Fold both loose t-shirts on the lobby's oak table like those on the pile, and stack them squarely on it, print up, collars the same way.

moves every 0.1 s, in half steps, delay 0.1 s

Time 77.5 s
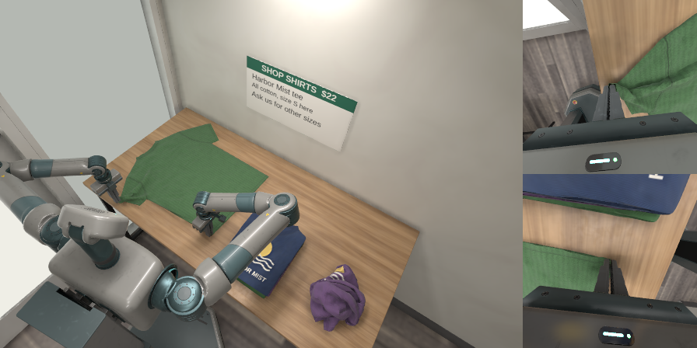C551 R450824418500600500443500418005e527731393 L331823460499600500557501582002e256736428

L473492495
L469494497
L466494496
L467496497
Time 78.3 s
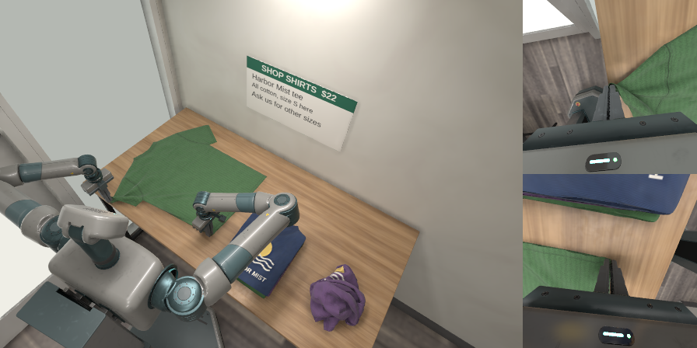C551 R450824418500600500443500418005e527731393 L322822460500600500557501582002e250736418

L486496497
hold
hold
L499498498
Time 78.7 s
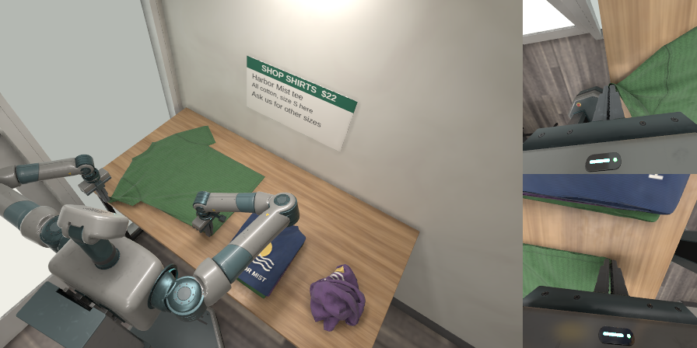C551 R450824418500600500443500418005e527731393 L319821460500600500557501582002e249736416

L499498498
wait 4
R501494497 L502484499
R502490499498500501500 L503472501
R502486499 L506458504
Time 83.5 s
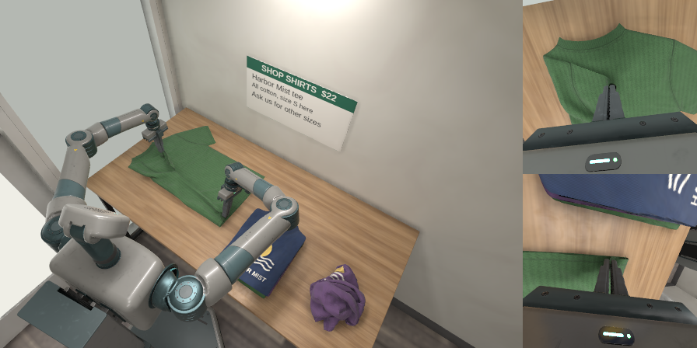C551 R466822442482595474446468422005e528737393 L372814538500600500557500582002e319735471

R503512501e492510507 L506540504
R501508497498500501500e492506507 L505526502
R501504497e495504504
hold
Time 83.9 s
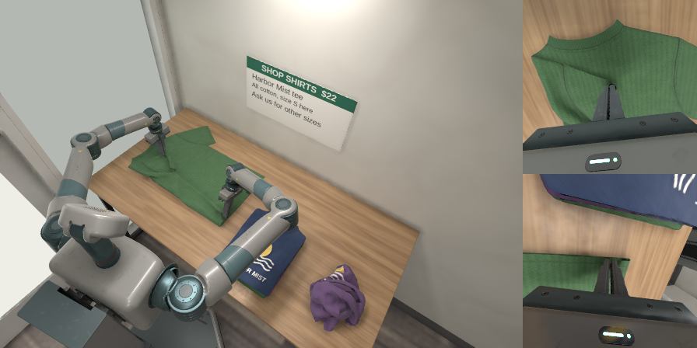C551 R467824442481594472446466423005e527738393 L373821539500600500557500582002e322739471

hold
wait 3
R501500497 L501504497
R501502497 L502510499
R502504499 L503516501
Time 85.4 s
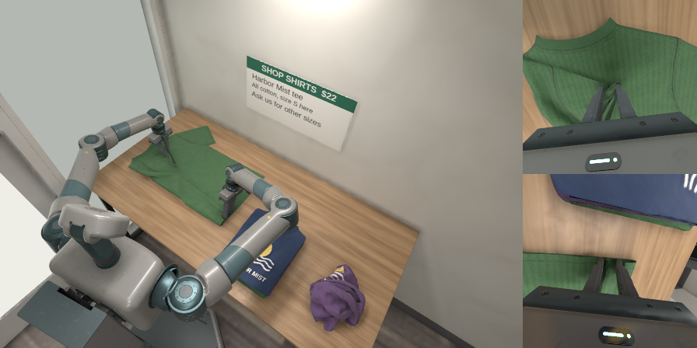C551 R469825445484596477445472421028e527737393 L375825543500600500557500582028e329742472

R516490520514500491500 L516488513
R512482519514500491500 L513480506
R508472521515498490500 L511468500501500502497
R501456525517494489500 L509456496501500502496
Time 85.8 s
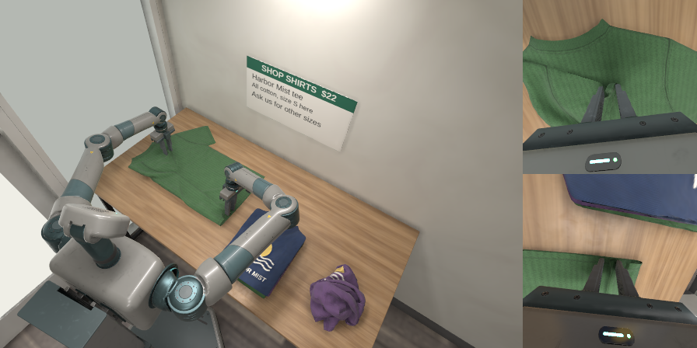C551 R471824449490598485444482419028e528735393 L378824546500600500557500582028e334742473

R496444529517492489500 L509444495
R492436529515490490500 L507438495500500500503
R489436528514490491497 L506438493
R490446523512490493500 L506446493
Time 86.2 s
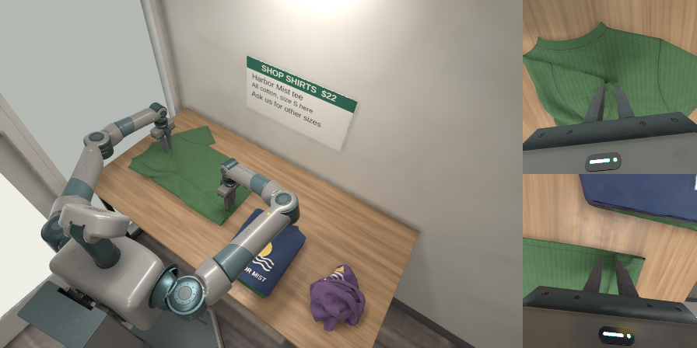C551 R471817453496600494446493416028e527729394 L379817546499600500557500582026e335738473

R493458515511492494500 L506458493
R497474508 L502474495
hold
L500492496
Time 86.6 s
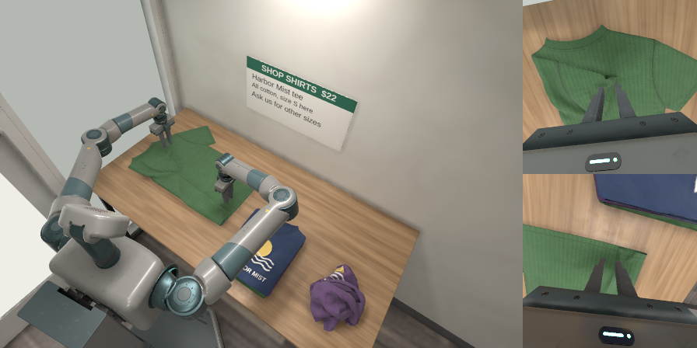C551 R470809457500600500450500413025e525724395 L380810545500600500557501582027e334734473

hold
hold
hold
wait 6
B503500499
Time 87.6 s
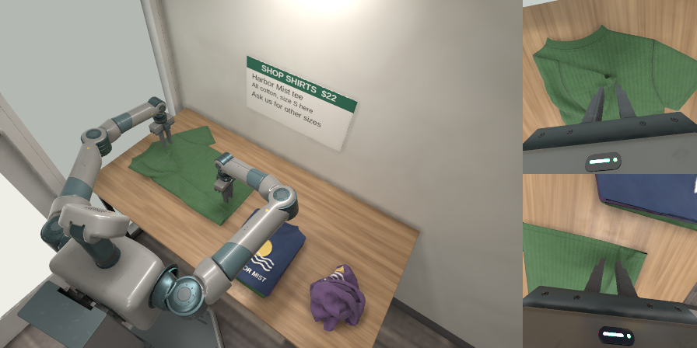C551 R470809457500600500450500413025e525723395 L380809545500600499557501582027e334734473

B511500496
B522499491
L504502500 B532498487
B539498485
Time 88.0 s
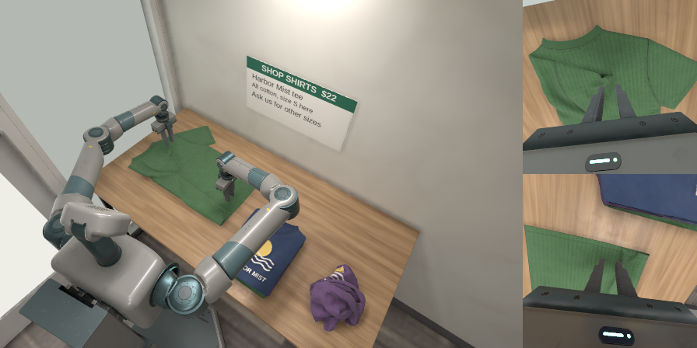C551 R471808458500600500450501414025e528724397 L383808547500600500558500581027e338734478

B541498484
B539499484
B533499487
B524499490
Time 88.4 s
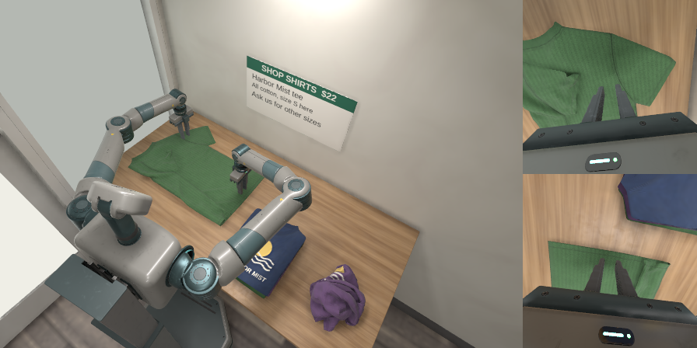C551 R486810470500600500446500416025e539724405 L402810563500600499562501579027e353734495

B512499495
L499494492502500499500
B500500499
B501500499
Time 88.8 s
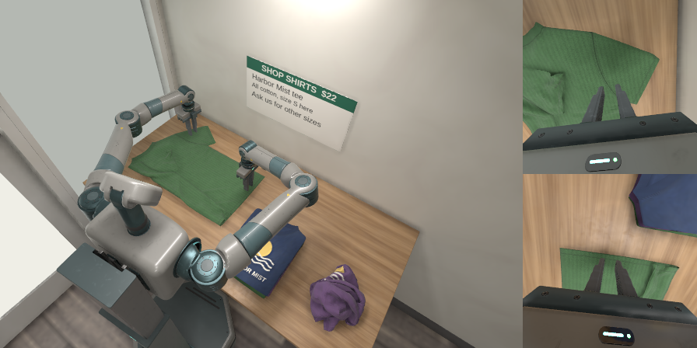C551 R493809475500600500444500417025e544723408 L411809570499600499563501577027e358734502

B503500499
B505500499
B506500498
B507500497
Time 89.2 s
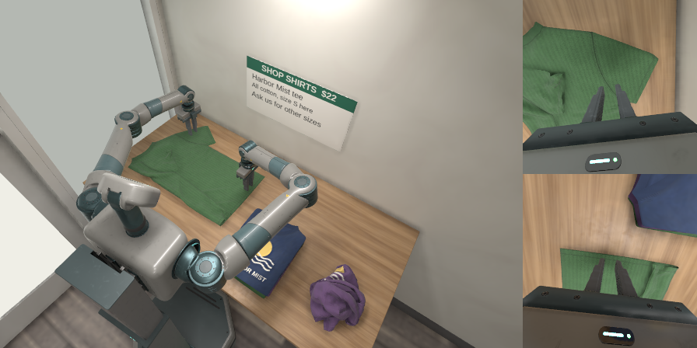C551 R494809475500600500443500418025e544724409 L411809570500600500564500577027e360734503

B507500497
B508500497
B508500497
B509499496
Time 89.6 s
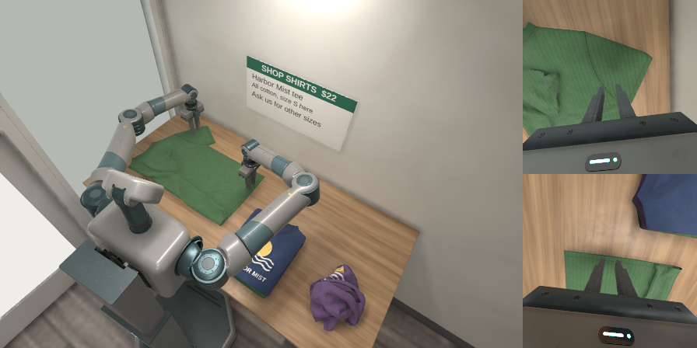C551 R497809477500600500443500418025e547723410 L415809573500600500564500577027e363734506

B509499496
B510500496
B510500496
B511500496
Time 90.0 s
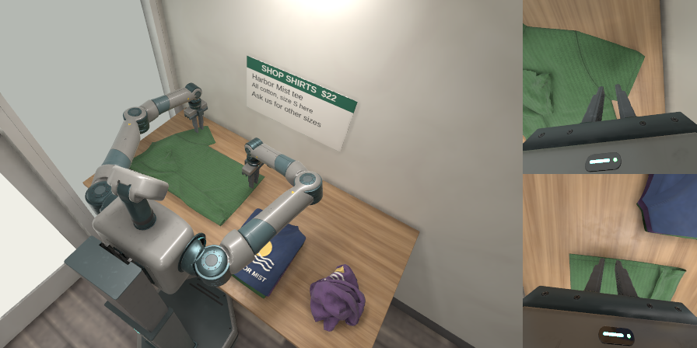C551 R500809480500600500442500419025e549723412 L420809576500600500565500576027e367734510

B511499496
B511499496
B511500495
B511500495
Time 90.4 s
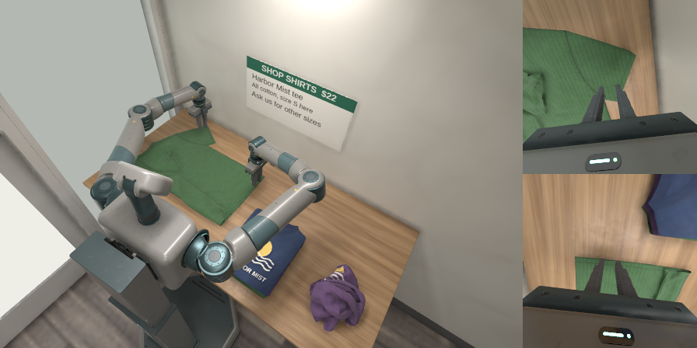C551 R504809483500600500441500419025e553723414 L425809580500600500566500575027e371734514

B510500496
B510499497
B509500496
B509500496
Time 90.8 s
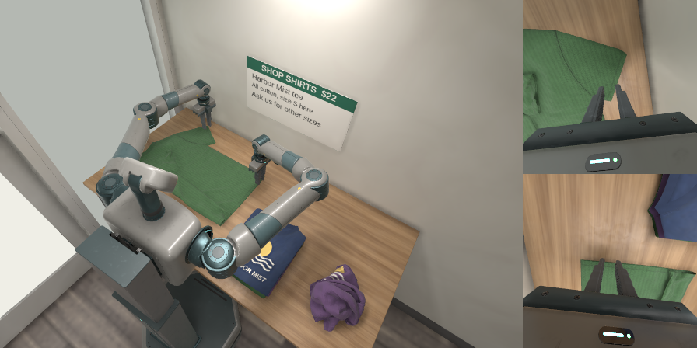C551 R508809485500600500440500420025e556723416 L431809584500600500567500574027e375734518

B508500497
B508499497
B507500497
B506500497
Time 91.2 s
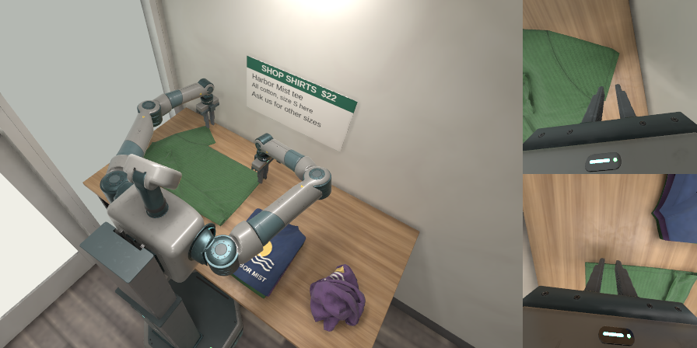C551 R512809487500600500439500421025e558723418 L435809587500600500568500573027e379734522

B505500498
B504500499
B503500499
hold
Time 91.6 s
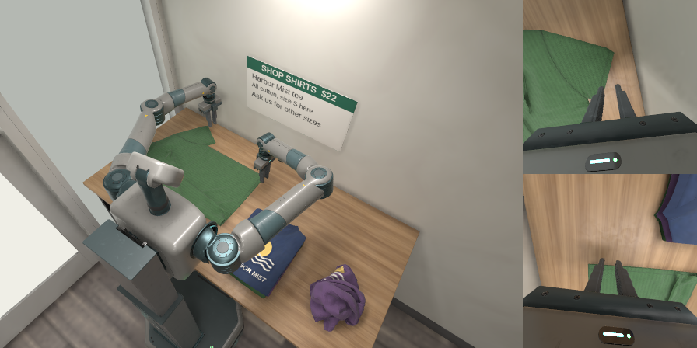C551 R514809489500600500438500421025e560723419 L438809588500600500568500573027e381734524

hold
B501500500
hold
B502500499
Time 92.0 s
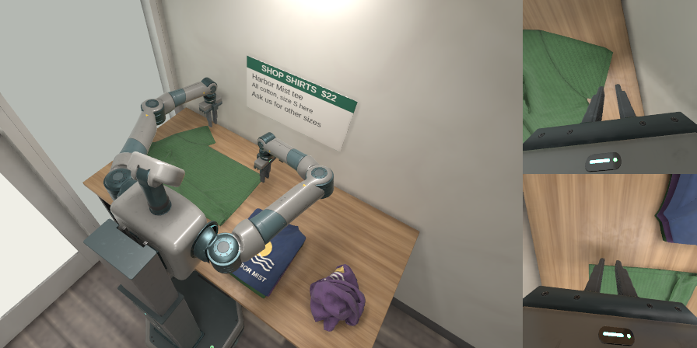C551 R514809489500600500438500421025e560723419 L438809589500600500568500573027e382734524

B503500498
B504500498
B505500499
B505500498
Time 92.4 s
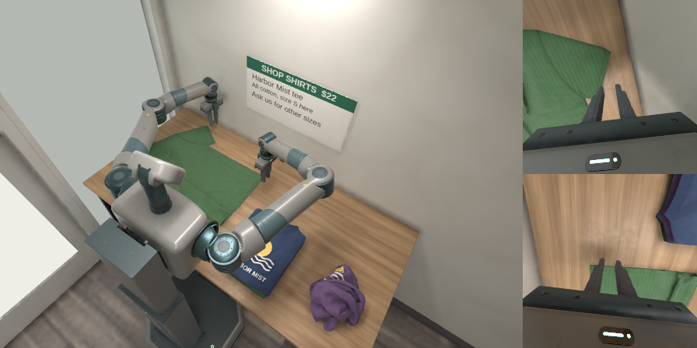C551 R515809489500600500438500422025e561723419 L440809590500600500569500573027e383734526

B505499498
B505499498
B505500498
B504500498
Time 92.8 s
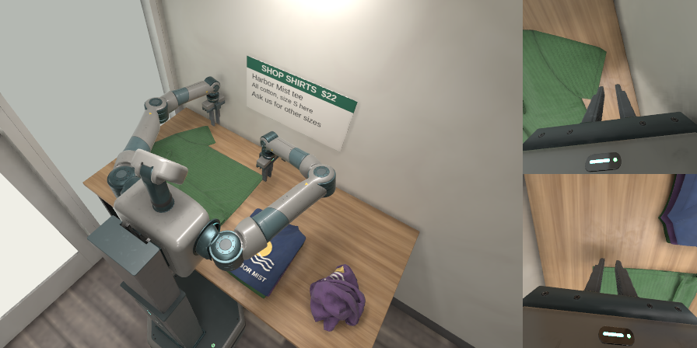C551 R517809491500600500438500422025e563723420 L442809591500600500569500572027e385734527

B503500499
B502500499
hold
hold
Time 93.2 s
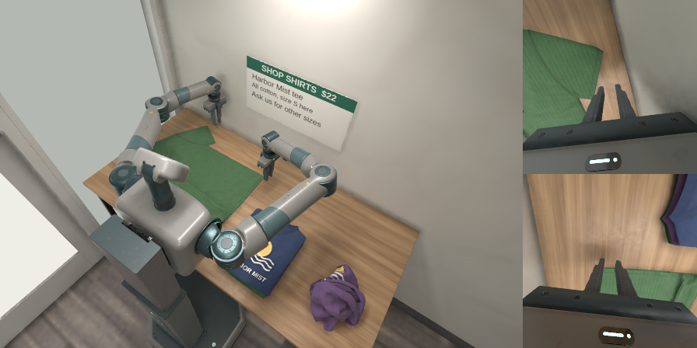C551 R518809491500600500437500422025e564723421 L444809592500600501569499572027e386734529

hold
L501498497500500500500
hold
hold
hold
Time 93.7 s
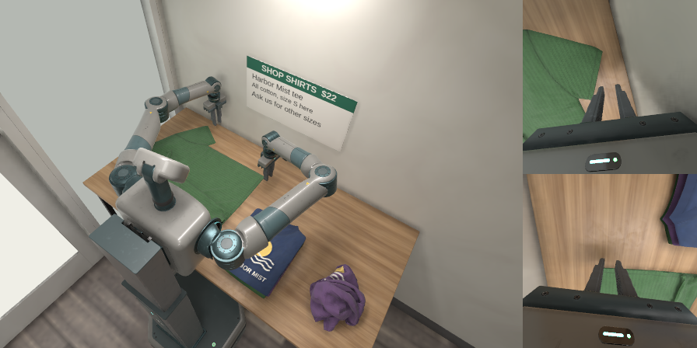C551 R519809491500600500437500422025e564723421 L444809592501600501569498572027e385734529

hold
L500496496
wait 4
L500496496500500500500
hold
hold
L499498496
hold
R499498498
R498500501 L493500498500498500500
R494504507500498500500 L485502501500496500500
R489508515 L474506505500494500500
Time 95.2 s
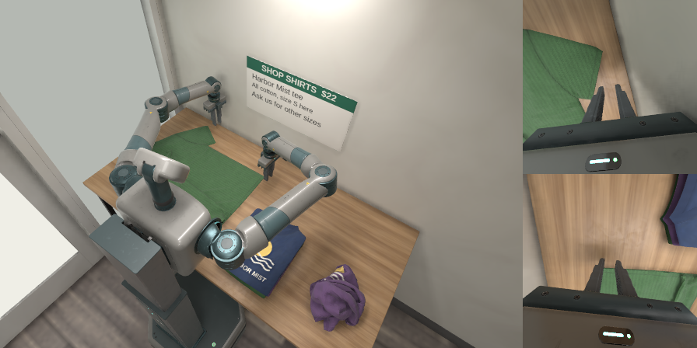C551 R519809491500600500437500422025e564723421 L444809592501600501569499572027e385734529

R484512521500496500500 L465510509500492500500
R480514527500494500500 L455514511501490502500
R478518532500494500500 L449516513501488502500
R477522534500494500500 L445518514499486503500
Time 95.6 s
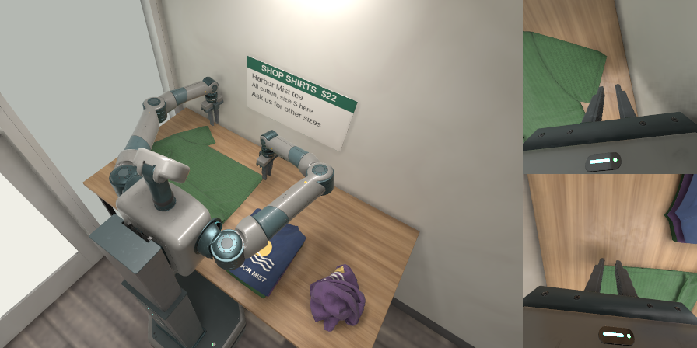C551 R517811495500600500439500421025e561725424 L439811594501600501566499575027e382735529

R477524534502494499500 L446520516498486501500
R478524532502494499500 L448524515498488501500
R479524529 L452524514500490500500
R481526522500496500500 L460524509500492500500
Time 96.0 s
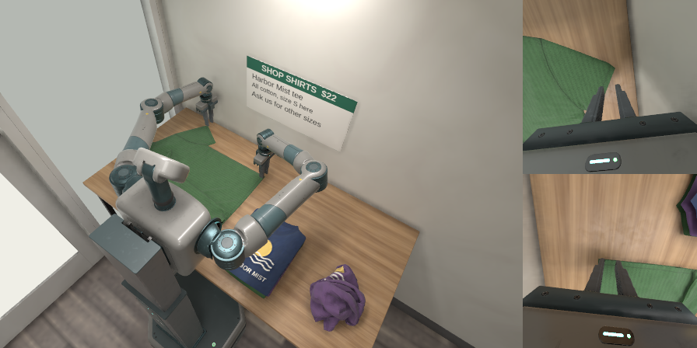C551 R513815500500600500441500419025e556728430 L431815597500600500560500580027e379737529

R485526516 L471522507
R491528510 L482524503500496500500
R493530505 L490528502
R496532501 L496532500
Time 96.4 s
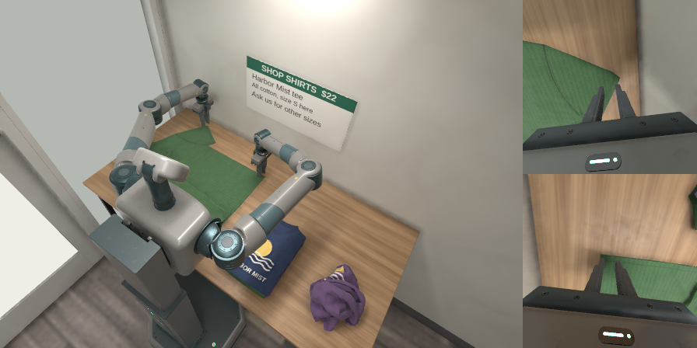C551 R510819504500600499443500418025e553731433 L425819599500600500558500582027e376739529

R496532500 L497530499
R497526499 L497526499
R497520499 L497518497
L499510496
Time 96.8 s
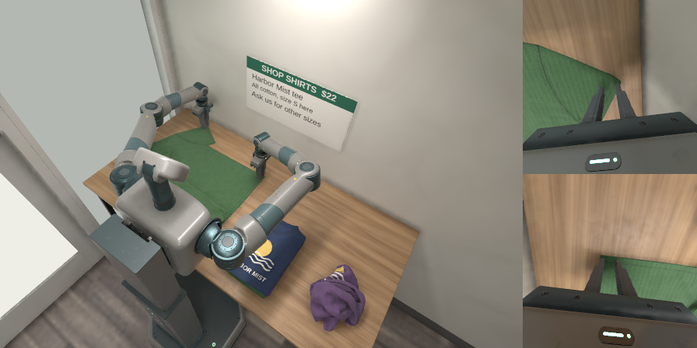C551 R509824505500600499443500418025e552735434 L424824599500600500557500582027e377742529

hold
hold
hold
R501502497 L499500496
R501506497 L497504497
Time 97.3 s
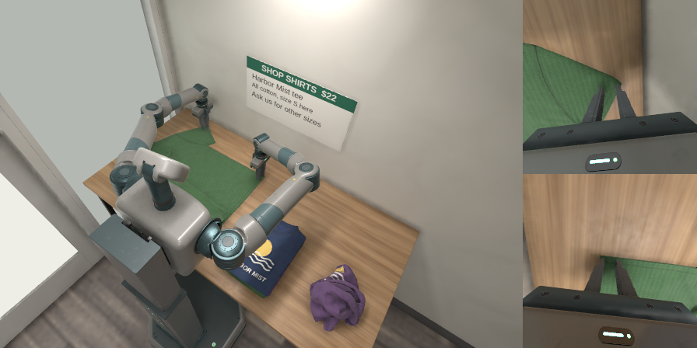C551 R509826505500600500443500418025e552736434 L424826599500600500557500582027e378743529

R501510497 L495508498
R499514498 L495512498
R499512498 L495512498
R501510497 L495510498
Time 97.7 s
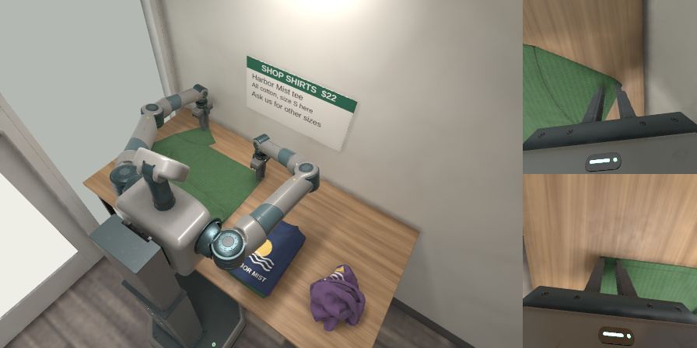C551 R509827505500600499443500418025e552737434 L424827600500600500557500582027e378744528

R501506497 L497506497501500502497
R500506496502500499495 L497504497501500502493
R498506494 L496504495
R497506493500500500495 L495504491500500500497
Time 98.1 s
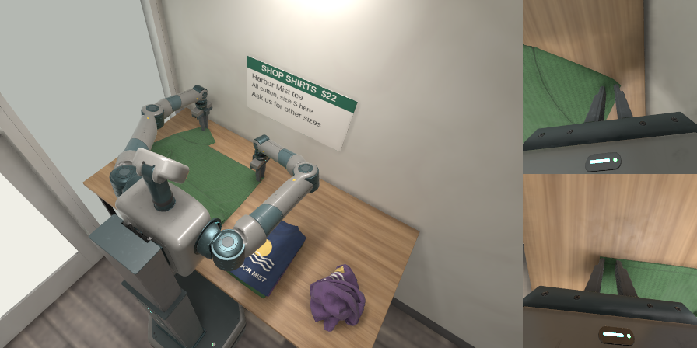C551 R509828505500600500443500418021e551737435 L423828600500600500557500582020e378745528

R496506491 L494504489
R496506491500500500496 L494504489500500500495
R496506491 L494504489
R496506491501500502496 L495504491501500502497
